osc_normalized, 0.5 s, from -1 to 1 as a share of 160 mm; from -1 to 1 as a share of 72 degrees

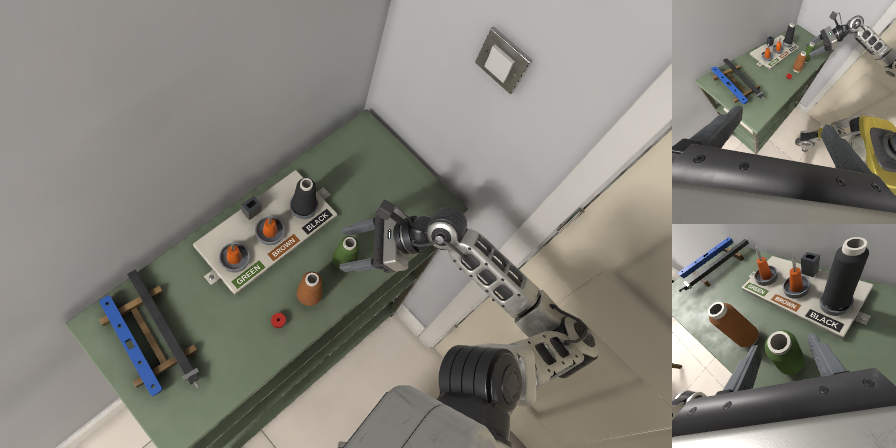R 283 -456 70, 73 19 -66, 26 -97 0, 65. L 409 73 278, -5 -79 -62, -100 3 4, 110. Camera 270 7 1179, 4 -41 -91, -94 -31 10

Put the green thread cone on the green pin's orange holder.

[0.031, 0.023, 0.067, 0.000, -0.001, -0.011, 0.41, 0.000, 0.000, 0.000, 0.000, 0.000, 0.000, -1.00]
